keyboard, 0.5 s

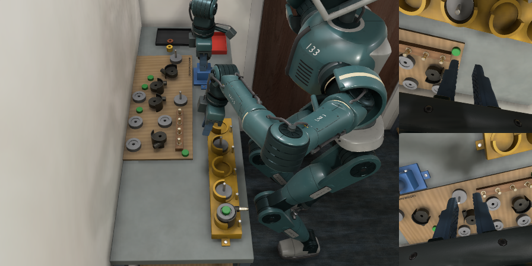R 14 834 1020, -1 100 -1, 2 -1 -100, 22. L 22 891 794, -22 98 0, 2 0 -100, 22. Base. Camera 1049, 0 75 66, 100 0 0

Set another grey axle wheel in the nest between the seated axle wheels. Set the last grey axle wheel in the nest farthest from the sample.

R> a45 r5 w130 L> a35 f19 w100 l5
